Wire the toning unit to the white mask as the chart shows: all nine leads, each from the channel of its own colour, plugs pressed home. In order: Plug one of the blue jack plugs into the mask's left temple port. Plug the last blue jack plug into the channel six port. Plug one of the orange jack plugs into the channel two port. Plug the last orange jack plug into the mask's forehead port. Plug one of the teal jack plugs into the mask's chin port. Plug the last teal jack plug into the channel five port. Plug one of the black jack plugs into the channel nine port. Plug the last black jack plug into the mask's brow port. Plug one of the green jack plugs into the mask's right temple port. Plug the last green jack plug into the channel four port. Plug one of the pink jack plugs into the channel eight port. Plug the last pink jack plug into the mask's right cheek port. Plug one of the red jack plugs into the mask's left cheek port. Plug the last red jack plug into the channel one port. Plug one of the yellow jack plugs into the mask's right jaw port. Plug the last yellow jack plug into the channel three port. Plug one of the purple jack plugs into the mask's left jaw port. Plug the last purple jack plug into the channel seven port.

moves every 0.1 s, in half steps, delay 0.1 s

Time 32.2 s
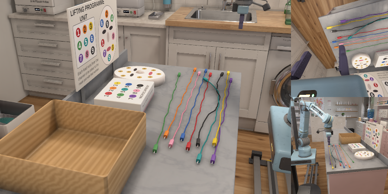C526 R602577575500600500472500404072e634496506

hold
B500495500
B500482500
B500467500
B500458500
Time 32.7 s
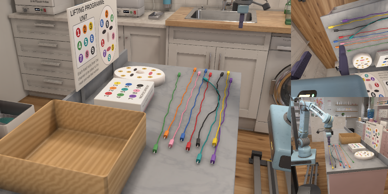C526 R604577581500600500472500404072e636496512

B500457500
B500467500
B500483500
hold
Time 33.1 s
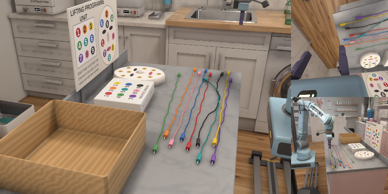C526 R609577596500600499472500404072e640496526

hold
hold
hold
hold
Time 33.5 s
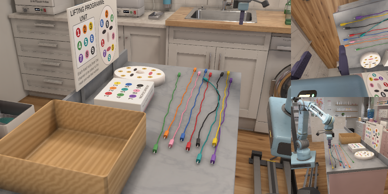C526 R608577595500600500472500404072e640496526

R491502500501504502460
R481506503502510504460
R464518504504526509460
R452532506507542514462
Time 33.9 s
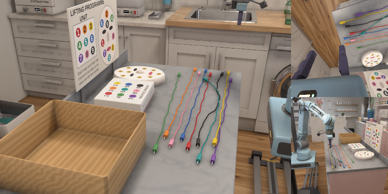C526 R604579596497600502463500407045e639497527

R445554507509552518500
R445570507512556519500
R450578507515558517500
R452582506517558516500
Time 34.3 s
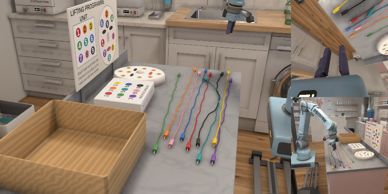C526 R593593597487598513428500430021e634499530

R456580506518556513500
R461578506519554511500
R461572506518550509500
R462562505517546507500
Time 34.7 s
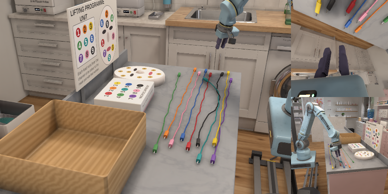C526 R584610598488594531407500464021e620503533

R462556505518544505500
R462548505519544502500e390546467
R463544507519546502500e388556459
R470544506519550502500e382568447
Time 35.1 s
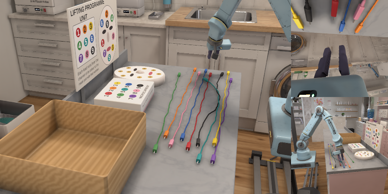C526 R576621600499589546400500497021e596513527

R478542504520552499500e382580438
R487532502519544497500e405572444
R496522500512530496500e438554461
R501510502505516497500
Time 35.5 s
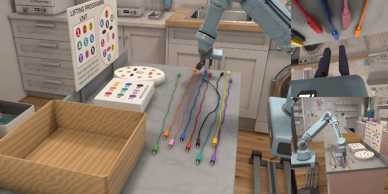C526 R573628600516583554404500528021e577528516

R501504502
hold
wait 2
R500502500
R501510502
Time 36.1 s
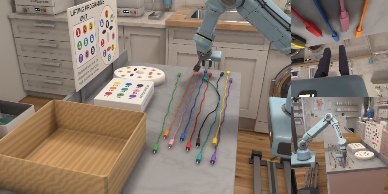C526 R573628600518582554405500530021e575529515

R500520504500498500500
R500524504500496500500
R500522504
R501522502500498500500
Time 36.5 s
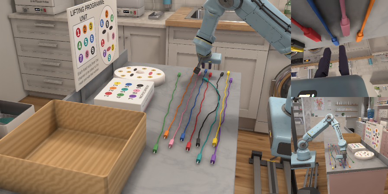C526 R573632601517582555404500528021e573532517

R500520500
R500512500
R500508500
hold
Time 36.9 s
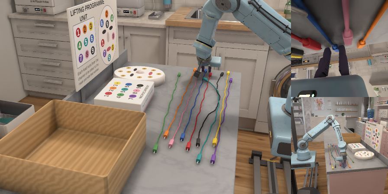C526 R573636601516582555404500528021e572534518

R502502499500500500480
hold
hold
R500500500
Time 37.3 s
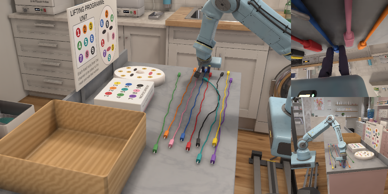C526 R574636601516582555404500528012e572534518

hold
R498490496498500501500
R492478493496502502500
R478462486488506504500
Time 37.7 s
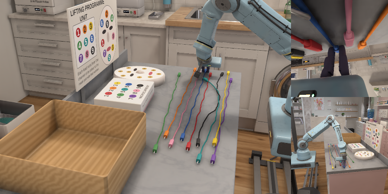C526 R573635601516583554404500528011e573532518

R461446479479512508500
R443432475471514510500
R427424474468516511500
R416426475467516514500
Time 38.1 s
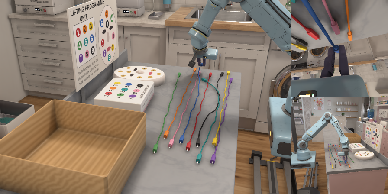C526 R563623596515591539407500536011e583522521

R412432475466516517500
R407436475464514518500
R404440474464514518500
R403448475465514520500
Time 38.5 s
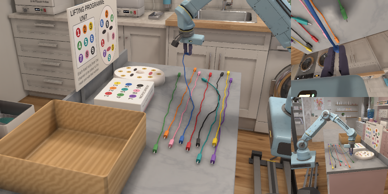C526 R544608590507599513412500547011e586522527

R400454474464514522500
R395462474465514524500
R395468474465512524500
R393478473463512525500
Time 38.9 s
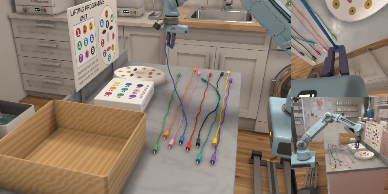C526 R522598585492599488417500556011e582529536

R390486472464514527500
R390498472465514528500
R393506473464512531500
R406520477463512534500
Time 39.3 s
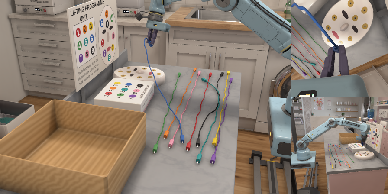C526 R499596578471589465423500564011e576544546

R423532480463512534500
R446538485465514533500
R468540489470512530500
R486532494478508524500
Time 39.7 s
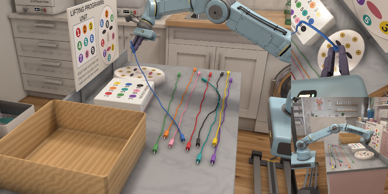C526 R484602574448568448429500571011e574552552

R494522496486506516500
hold
hold
R498502501500500500500
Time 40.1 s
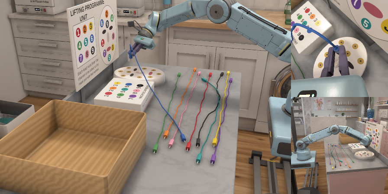C526 R483606573440558444432500573011e576552554

hold
hold
hold
R488502488498500501500
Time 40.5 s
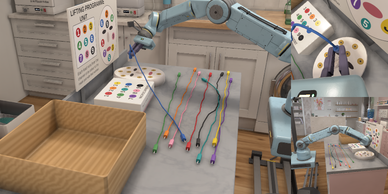C526 R483606574440558444432500573011e575553554

R472506476
R464514469499500503500
R468522471499500503500
R477532480
